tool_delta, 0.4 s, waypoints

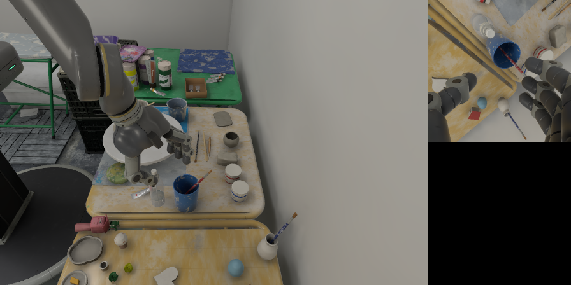R -91 466 418, 30 94 15, 62 -31 72, 66, tips 0 -45 176, 30 43 178, 0 43 178, -30 43 178. Camera 1254, 4 68 73, 100 -6 0

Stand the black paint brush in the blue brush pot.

R548495505521514455501t500501500i500500500m500500500r500500500
